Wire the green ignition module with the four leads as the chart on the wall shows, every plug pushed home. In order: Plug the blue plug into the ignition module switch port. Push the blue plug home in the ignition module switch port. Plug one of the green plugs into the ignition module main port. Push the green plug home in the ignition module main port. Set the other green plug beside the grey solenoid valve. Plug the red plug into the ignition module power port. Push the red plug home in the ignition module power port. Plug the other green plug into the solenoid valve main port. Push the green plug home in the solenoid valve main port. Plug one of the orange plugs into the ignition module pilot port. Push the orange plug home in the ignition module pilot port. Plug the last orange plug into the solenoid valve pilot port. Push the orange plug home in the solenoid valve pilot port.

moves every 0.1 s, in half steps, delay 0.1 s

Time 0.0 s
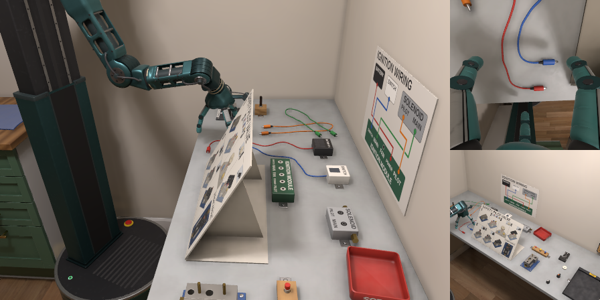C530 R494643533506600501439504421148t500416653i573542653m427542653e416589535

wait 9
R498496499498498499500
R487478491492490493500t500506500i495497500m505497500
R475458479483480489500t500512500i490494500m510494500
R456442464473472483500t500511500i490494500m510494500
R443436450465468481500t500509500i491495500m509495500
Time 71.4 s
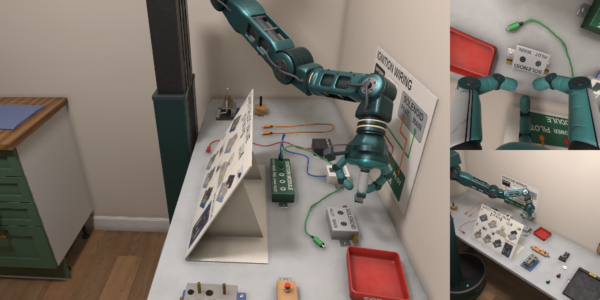C530 R576631422499600500535501594029t500477636i520511636m480511636e544575494

R481462472489550483500m501500500
R477464467486548479500t500501500
R474468468487548477500i499500500
R472470469488548475500
R471468473488548475500
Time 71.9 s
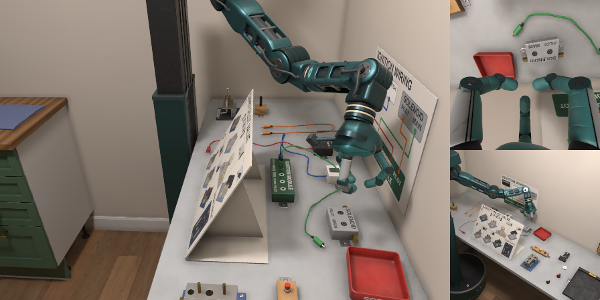C530 R571621414514598486573499569027t500478636i519511636m481511636e542574491

R471466477488548475500
R474466481490548476500
R475468487490548476500
R477468492493546480500
R481472497494544481500
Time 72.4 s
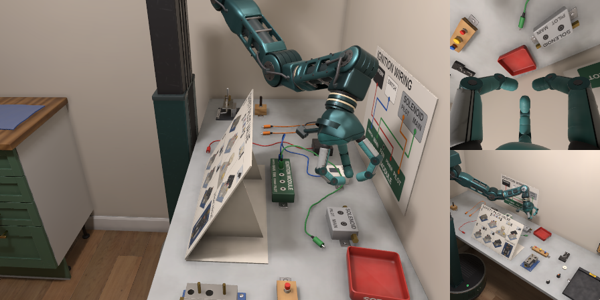C530 R564612409525591467593486533027t500478636i519511636m481511636e537576489

R488472498497538485500
R490480501498530487500
R495486502499518493500
hold
hold
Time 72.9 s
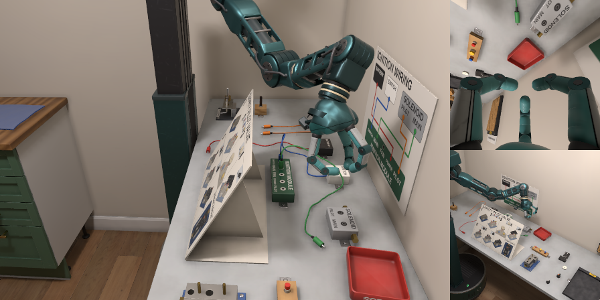C530 R561607408525587458597476508027t500478636i519511636m481511636e536576489

hold
hold
R500492500e500492500
R500478500e500478500
R500462500e500464500
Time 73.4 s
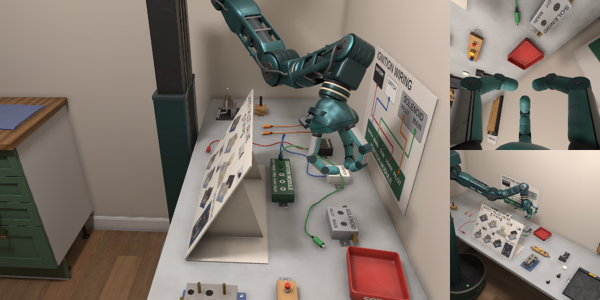C530 R562606408525588459597476508027t500478636i519511636m481511636e536575489

R499450502e501456498
R499446502e501454498
R500452500e501454498
R500458500e500456500
R500458500e500456500
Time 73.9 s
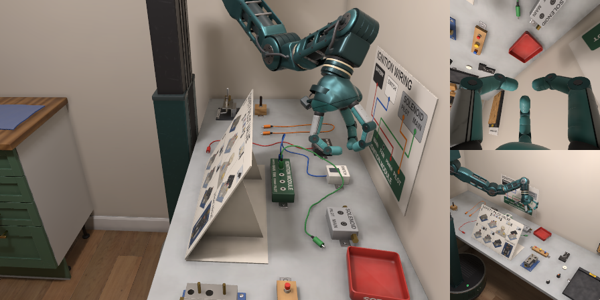C530 R561594408525588459597476508027t500478636i519511636m481511636e536564488

R500458500e500456500
R500456500e500456500
R500456500e500456500
R500456500e500458500
R500462500e500460500
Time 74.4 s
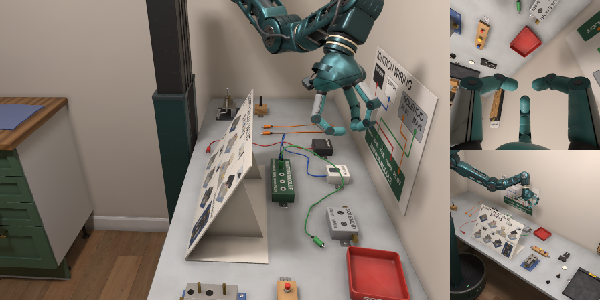C530 R561582408525588459597476508027t500478636i519511636m481511636e536553488

R500472500e498466504
Re498480504
hold
hold
hold
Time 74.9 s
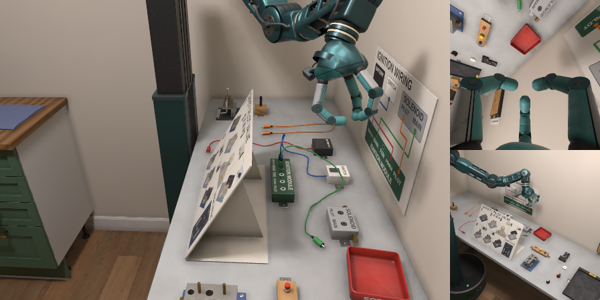C530 R561578408525588459597476508027t500478636i519511636m481511636e536546489

hold
hold
B494500505
B483500513
B469499523
